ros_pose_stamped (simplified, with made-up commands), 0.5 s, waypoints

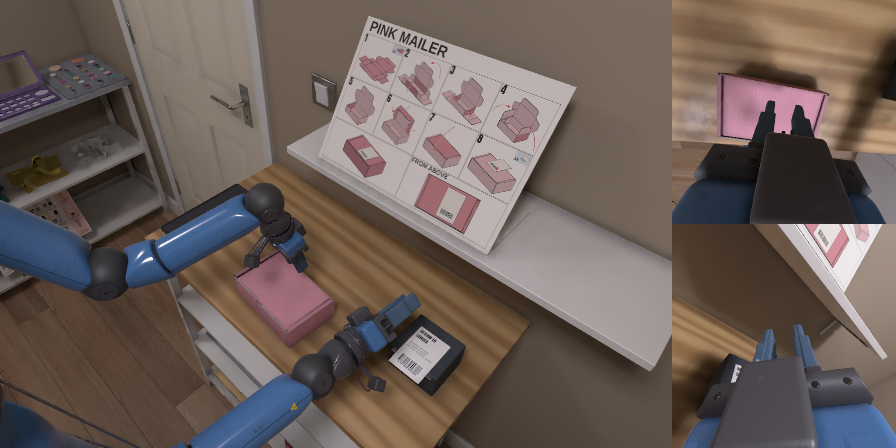R 677 -239 1080, 100 -3 7, -8 -60 80, 28. L 624 42 998, 27 0 -96, 0 -100 0, 26. Base. Camera 223 -558 1808, 47 54 -70, 75 -66 0
right_pose: {position: {x: 0.6769, y: -0.2387, z: 1.0796}, orientation: {x: 0.615, y: 0.294, z: 0.649, w: 0.338}}
right_gripper: {position: 0.0278}
left_pose: {position: {x: 0.6240, y: 0.0423, z: 0.9984}, orientation: {x: -0.991, y: -0.002, z: -0.136, w: 0.002}}
left_gripper: {position: 0.0261}
base: {forward: 0.0000, left: 0.0000, turn_left: 0.000}

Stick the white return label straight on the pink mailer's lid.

right_pose: {position: {x: 0.6407, y: -0.2610, z: 1.0756}, orientation: {x: 0.486, y: 0.341, z: 0.727, w: 0.344}}
left_pose: {position: {x: 0.6239, y: 0.0426, z: 0.9984}, orientation: {x: -0.991, y: -0.002, z: -0.136, w: 0.002}}
base: {forward: -0.0001, left: 0.0000, turn_left: 0.000}
